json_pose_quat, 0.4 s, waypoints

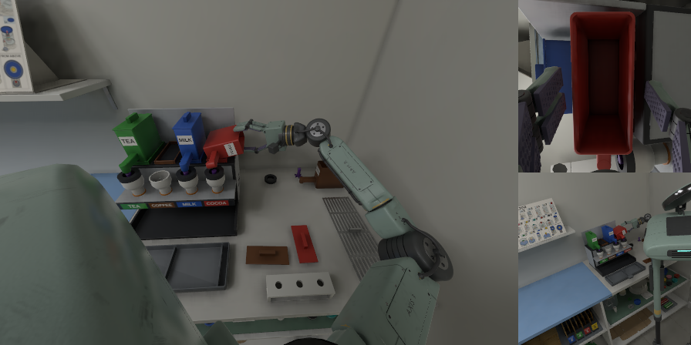R 589 461 271, -40 89 -22, 16 -17 -97, 76. Base. Head 42 38. Camera 220 58 547, 59 53 -62, 67 -74 0
{"arm": {"position": [0.589, 0.461, 0.271], "rotation": [0.614, -0.758, -0.191, 0.106], "gripper": 0.076}, "base": [0.000, 0.000, 0.000], "head": [0.732, 0.663]}

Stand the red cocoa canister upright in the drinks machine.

{"arm": {"position": [0.580, 0.471, 0.268]}}
